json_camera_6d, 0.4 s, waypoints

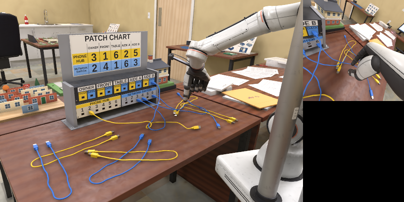R 181 -21 1182, -19 89 42, 43 -31 85, 6, tips 22 47 177, 22 86 178, 9 62 105, -14 57 94, -31 55 85. Base. Camera 508, 2 -93 -36
{"arm": {"position": [0.181, -0.021, 1.182], "rotation": [-0.883, -0.341, 0.323, 0.430, -0.311, 0.847], "gripper": 0.006, "thumb": [0.022, 0.047, 0.177], "index": [0.022, 0.086, 0.178], "middle": [0.009, 0.062, 0.105], "ring": [-0.014, 0.057, 0.094], "little": [-0.031, 0.055, 0.085]}, "base": [0.000, 0.000, 0.000]}

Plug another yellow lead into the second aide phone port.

{"arm": {"position": [0.176, -0.032, 1.214], "rotation": [-0.976, -0.197, -0.094, -0.018, -0.357, 0.934], "gripper": 0.006, "thumb": [0.022, 0.047, 0.177], "index": [0.021, 0.086, 0.178], "middle": [0.009, 0.062, 0.105], "ring": [-0.014, 0.057, 0.094], "little": [-0.030, 0.056, 0.085]}, "base": [0.000, 0.000, 0.000]}
